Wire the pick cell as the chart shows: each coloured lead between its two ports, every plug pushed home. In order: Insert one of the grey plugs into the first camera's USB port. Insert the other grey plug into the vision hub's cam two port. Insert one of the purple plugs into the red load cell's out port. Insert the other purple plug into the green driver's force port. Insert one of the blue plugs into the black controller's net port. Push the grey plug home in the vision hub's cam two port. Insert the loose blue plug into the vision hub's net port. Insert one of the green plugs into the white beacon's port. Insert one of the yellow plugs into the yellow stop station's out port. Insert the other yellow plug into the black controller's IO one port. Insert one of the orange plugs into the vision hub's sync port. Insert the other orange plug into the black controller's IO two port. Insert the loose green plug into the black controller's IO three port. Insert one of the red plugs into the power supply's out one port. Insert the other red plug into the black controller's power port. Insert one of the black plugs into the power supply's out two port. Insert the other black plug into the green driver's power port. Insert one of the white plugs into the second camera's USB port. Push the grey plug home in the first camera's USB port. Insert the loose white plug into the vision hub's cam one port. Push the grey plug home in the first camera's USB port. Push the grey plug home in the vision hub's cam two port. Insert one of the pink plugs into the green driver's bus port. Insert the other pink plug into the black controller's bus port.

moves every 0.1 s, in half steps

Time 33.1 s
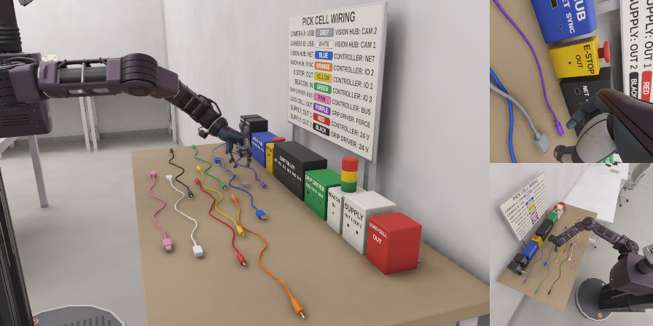C518 R493593532516581443596500527015t513520604i513558606m505537563r492534555l482533550e432524500

hold
hold
R499510498
R498522496
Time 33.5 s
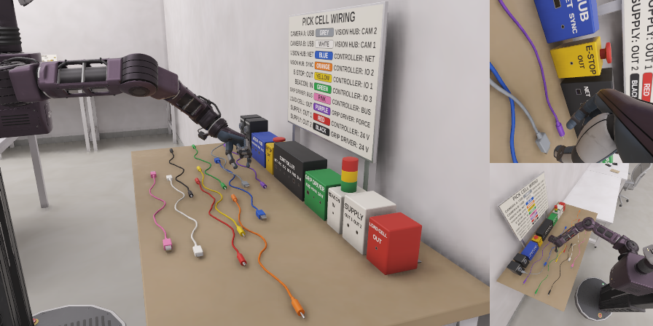C518 R493595532516581443596500527015t513520604i513558606m505537563r492534555l482533550e432525500

R501534493501498502500
R502540490
R503536488
R501528488
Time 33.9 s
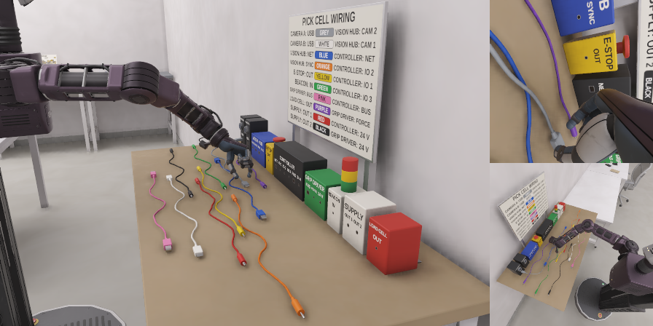C518 R494602530516581444596501528015t513520604i513558606m505537563r492534555l482533550e432529500

R501518488e500524491
R500516489e498520486
R500514489e498520486
R500512491e499512494
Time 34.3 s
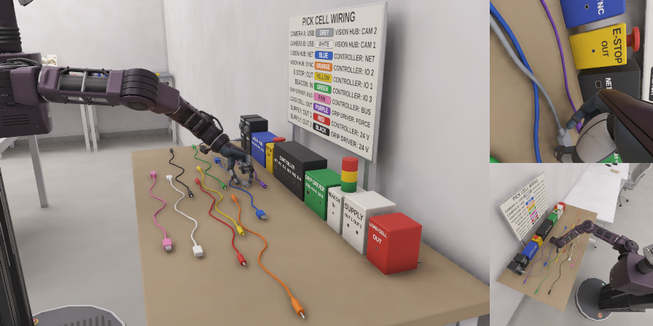C518 R495605528516581444596501528015t513520604i513558606m505537563r492534555l482533550e432533498

R500508496
hold
Ri500501500
R497504499500500500500t500505500i500495500
hold
